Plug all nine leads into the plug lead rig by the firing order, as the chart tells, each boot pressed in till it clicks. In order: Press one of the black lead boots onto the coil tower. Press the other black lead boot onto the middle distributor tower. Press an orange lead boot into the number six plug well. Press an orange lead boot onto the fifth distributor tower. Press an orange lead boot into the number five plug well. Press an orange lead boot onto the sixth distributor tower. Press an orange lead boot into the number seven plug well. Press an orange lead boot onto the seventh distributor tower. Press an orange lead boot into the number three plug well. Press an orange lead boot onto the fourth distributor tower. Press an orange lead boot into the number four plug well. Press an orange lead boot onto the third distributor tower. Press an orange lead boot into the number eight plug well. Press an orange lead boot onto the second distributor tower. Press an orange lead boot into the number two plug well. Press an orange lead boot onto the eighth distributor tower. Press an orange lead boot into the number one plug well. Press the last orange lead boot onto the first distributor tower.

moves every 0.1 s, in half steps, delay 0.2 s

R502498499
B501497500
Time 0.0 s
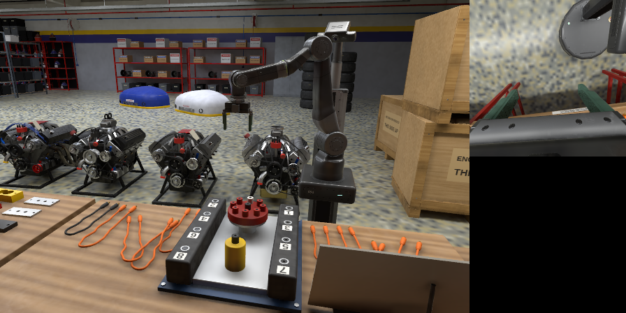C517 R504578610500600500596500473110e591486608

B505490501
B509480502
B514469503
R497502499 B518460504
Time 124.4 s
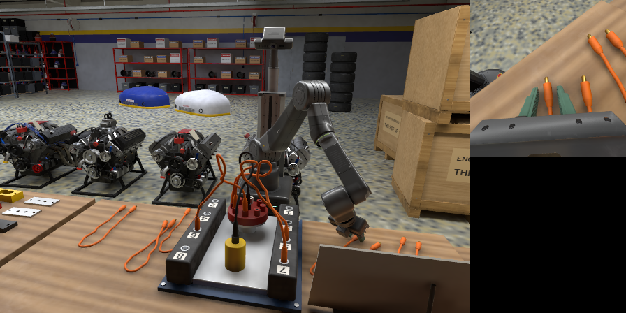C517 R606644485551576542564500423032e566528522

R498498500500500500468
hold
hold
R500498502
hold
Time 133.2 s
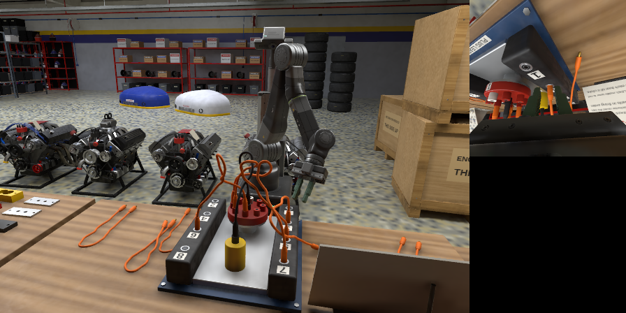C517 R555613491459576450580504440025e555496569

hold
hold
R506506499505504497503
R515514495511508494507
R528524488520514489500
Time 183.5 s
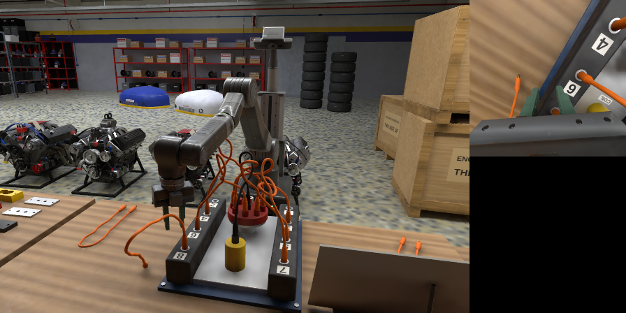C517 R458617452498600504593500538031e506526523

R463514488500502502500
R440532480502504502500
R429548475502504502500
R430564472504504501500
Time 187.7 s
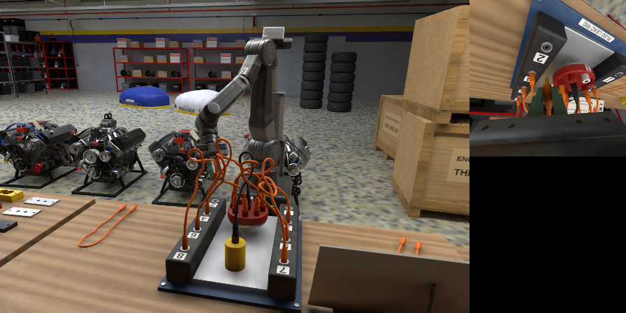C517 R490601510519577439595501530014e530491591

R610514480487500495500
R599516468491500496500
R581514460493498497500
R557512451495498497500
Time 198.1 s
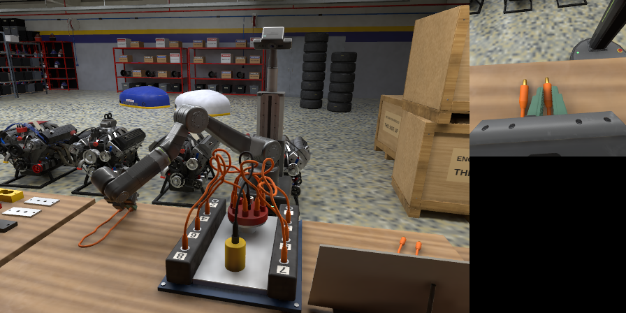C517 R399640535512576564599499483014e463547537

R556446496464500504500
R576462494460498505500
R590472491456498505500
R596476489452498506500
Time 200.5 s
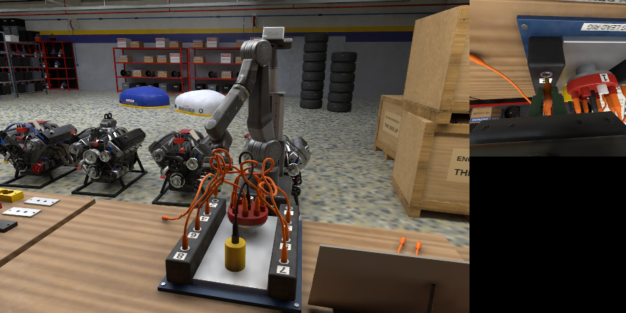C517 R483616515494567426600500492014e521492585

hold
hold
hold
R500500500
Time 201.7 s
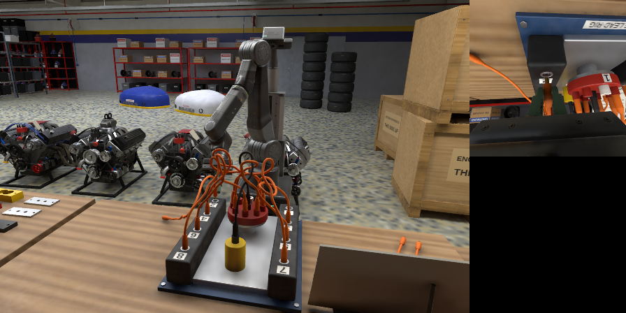C517 R483616514494567426600500492014e521492584

hold
hold
hold
hold
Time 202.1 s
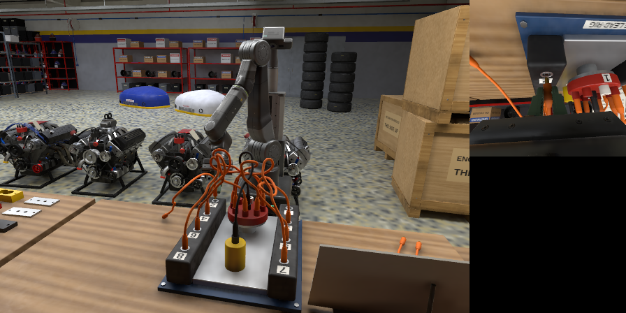C517 R483616514494567426600500492014e521492584

hold
hold
hold
R500500500
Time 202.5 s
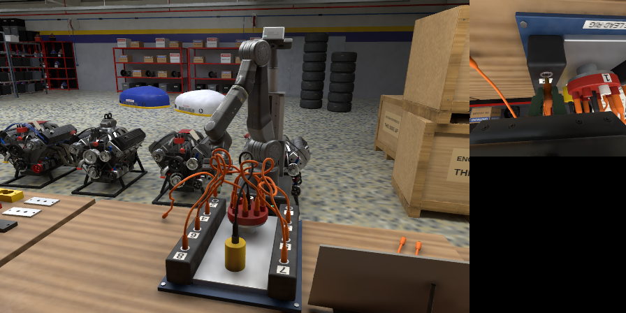C517 R483616514494567426600500492014e521492584

R500504500498500500500
R500508502496498501500
R500510502496500501500
R500510500
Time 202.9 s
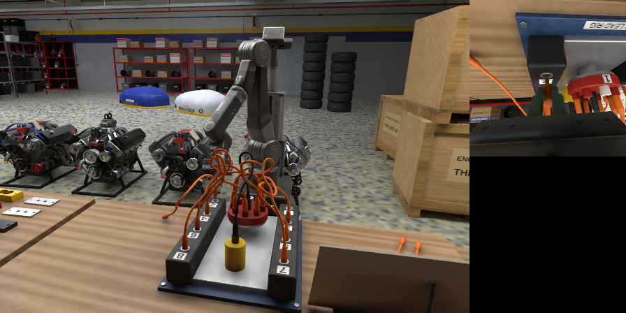C517 R483617514494566425600500493014e519493583

R502510500
R500510500
R500512500
R500514500500500500500
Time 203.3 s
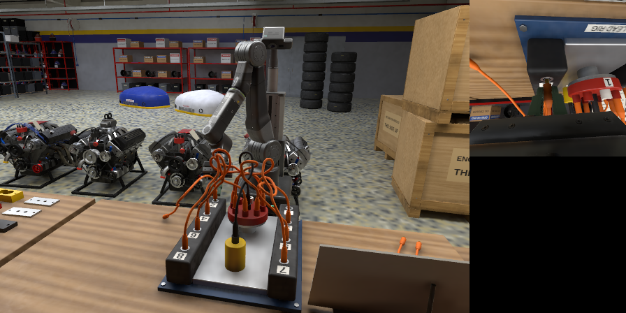C517 R483619514494565425600500492014e516493581

R500514500
R500516500
R500520500
R500520500
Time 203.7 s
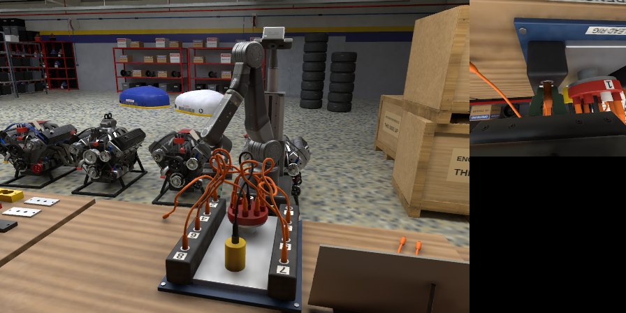C517 R483621514494565424600500492014e513494580

R500522500
R500526500
R500502498502500500500
R500500498506500499500
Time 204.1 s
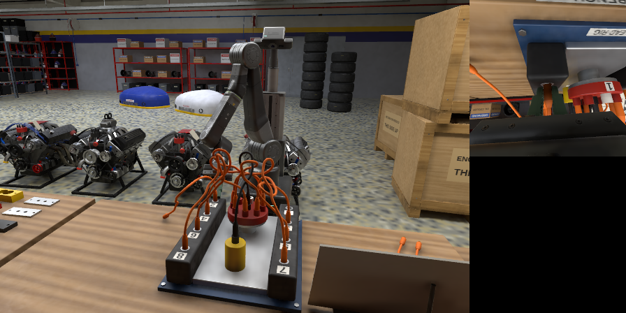C517 R483621514494563422600500492014e510495579

hold
hold
hold
hold
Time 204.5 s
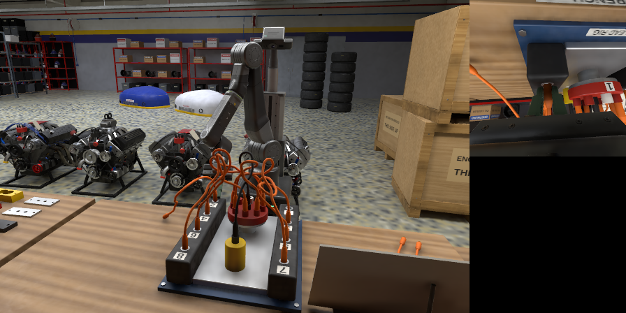C517 R483621514494564424600500492014e512495580

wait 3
R500502500502500502511
hold
hold
R500502500502500500500
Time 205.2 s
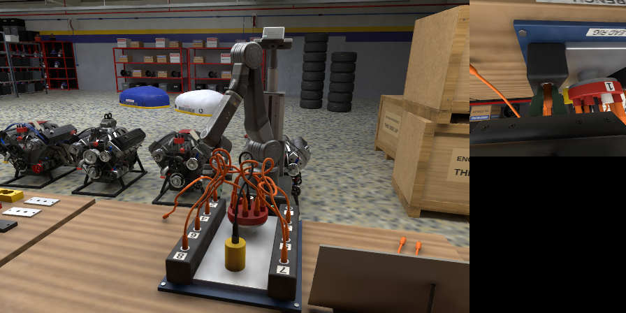C517 R483621514494565424600500493014e513494580

hold
hold
hold
hold
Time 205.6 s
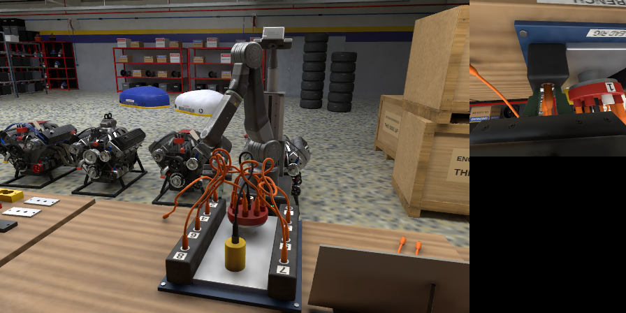C517 R483621514494566425600500493025e513494579

hold
R503492514
R503480532
R503468553502498502500
R498462564505498503500
R483470561515494505500
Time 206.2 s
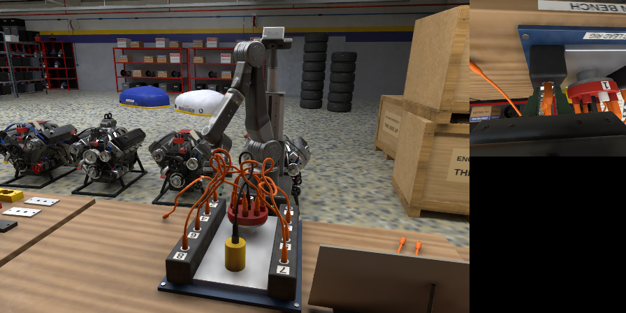C517 R483618521495566425600500493025e519492586

R466486552526488509504
R450504542536484515500
R437518532543480517507
R429526522547480518500
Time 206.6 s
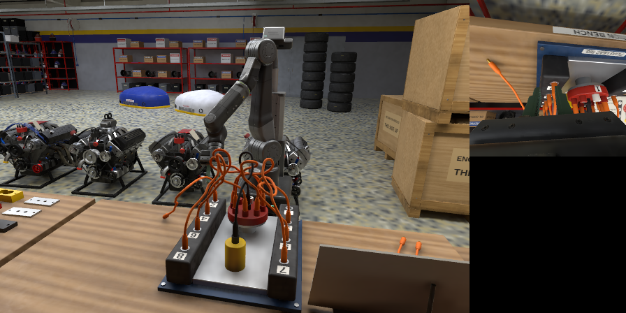C517 R477614533496578437600507502025e528491592

R431526513545482517500
R458514505527488512500
R486504501
R498500500
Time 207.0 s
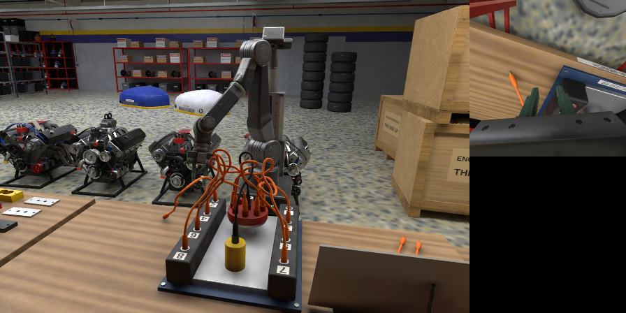C517 R464619536493592461597515518032e521492585

hold
hold
hold
R490506492507498503500
R476516483513494505500
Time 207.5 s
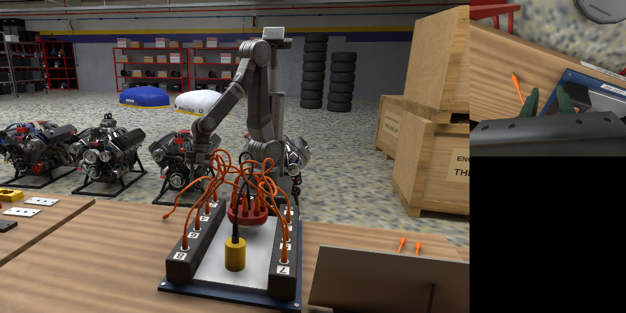C517 R464619536493592461597516519032e521492585

R454528469524488509500
R436538459534484513500
R422544452538480516500
R417544448541480518500
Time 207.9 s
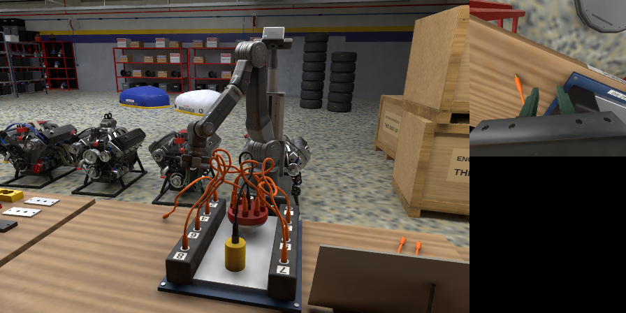C517 R456623531490596474595517527032e512496573

R426546451536482517500
R441546456530486514500
R464544467521490510500
R483542477510494506500
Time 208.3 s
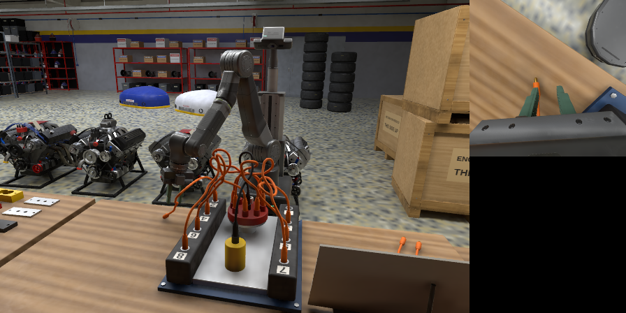C517 R440633520481598499588517545032e499507553

R495532487503498503500
R501520494
R502508498
R502502500
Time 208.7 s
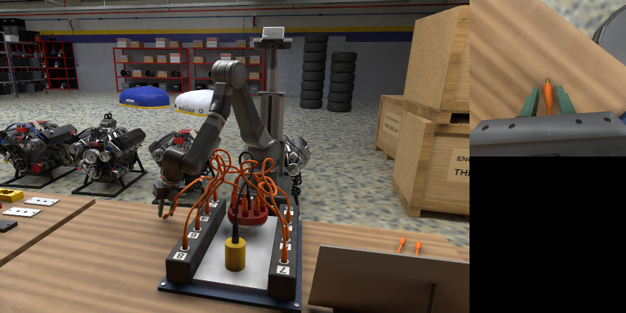C517 R436642516478597506585517550032e495513546

hold
hold
hold
hold
R503498503
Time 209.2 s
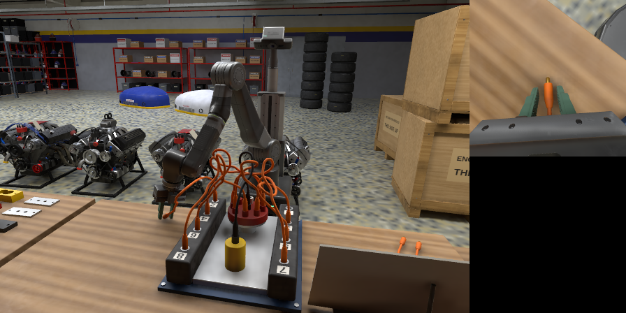C517 R436642515477597506585517550032e495513546

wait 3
R502498502500500500468
hold
hold
R500498502
hold
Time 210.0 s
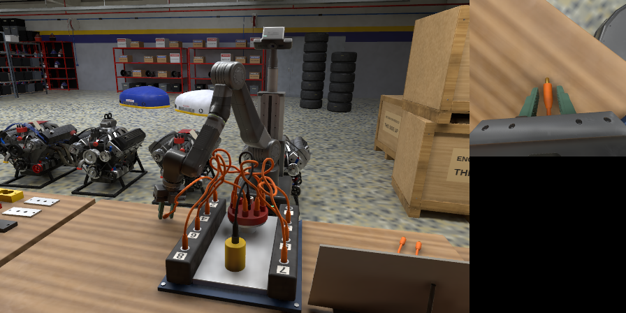C517 R436642515478597506585517550031e495513546

hold
R503486505498500498500
R503466512495502497500
R509448521491504496500
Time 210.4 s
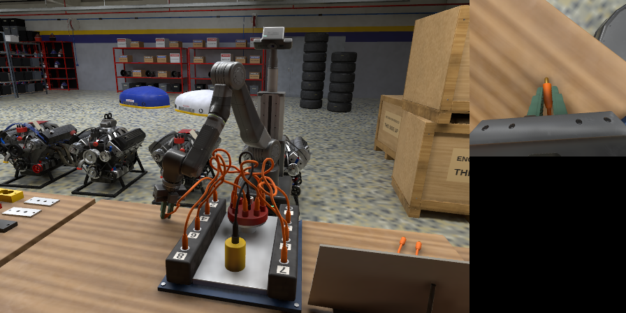C517 R436641516478597505585517550014e495512547

R525436531482504492500
R548436543474506485500
R574444549467510481500
R589452552462512478500
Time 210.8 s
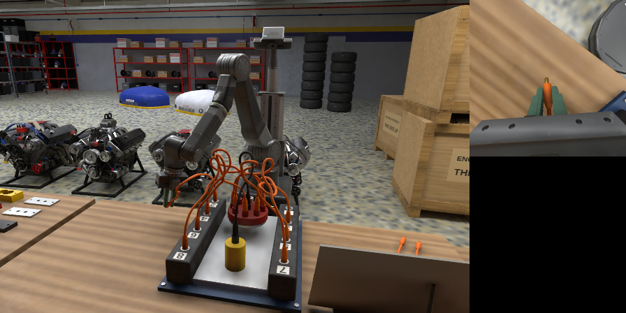C517 R441629522484599493588517544014e502503560

R598456554462510476500
R600456554462510476500
R599456552460510476500
R596458534462510478500
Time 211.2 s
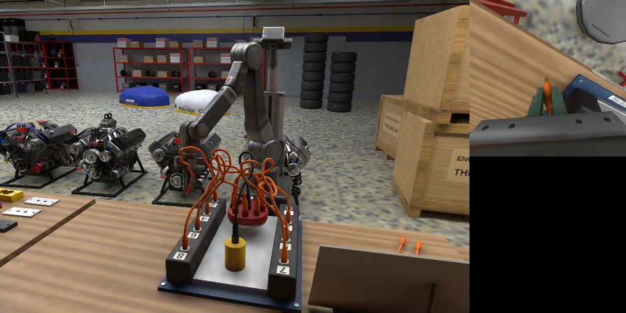C517 R461619534499594466594513532014e517493581

R591462505467508481500
R587468469474506483500
R582474435479504486500
R580476415483504487500
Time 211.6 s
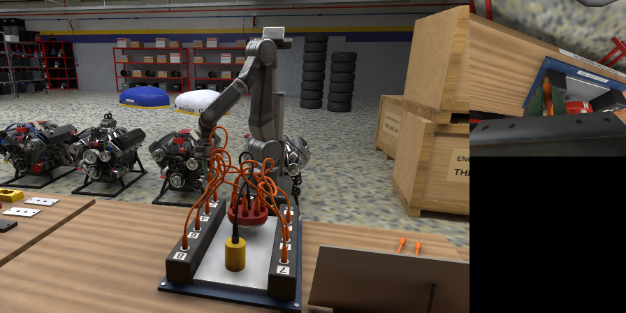C517 R481611535508582444597507523014e531490594

R578476407483504489500
R574480408484504491500
R565484412486502491500
R548492420490502492500
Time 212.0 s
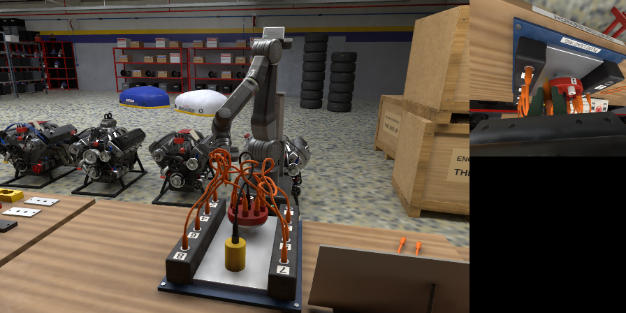C517 R497606516511574434598502519014e535490596

R531500428
R519504438498500498500
R511506455
R507504474
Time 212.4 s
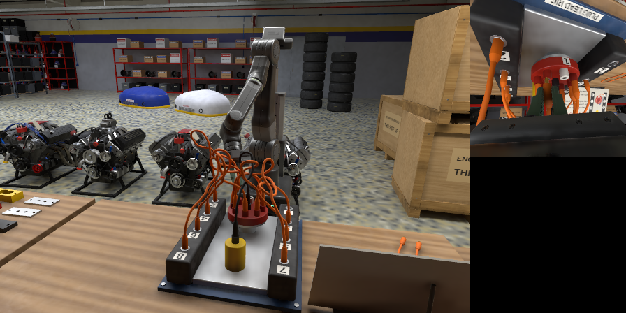C517 R505606501513571431598500518014e532491590

R502500489
hold
hold
hold
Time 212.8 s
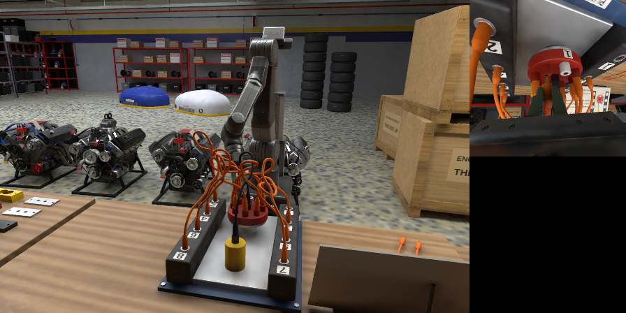C517 R506606497513571430598500518014e530491587

hold
hold
R500502500
hold
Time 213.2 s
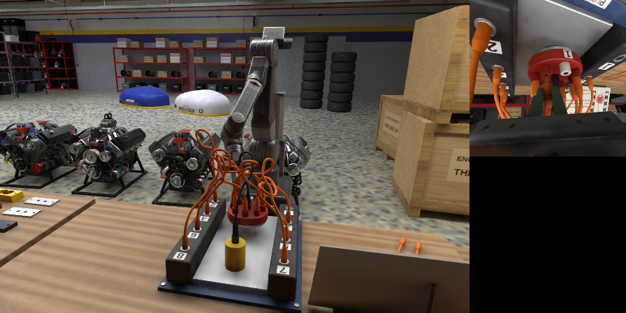C517 R506606497513571430598500518014e530491587

hold
hold
R500500500
R502504498498498500500
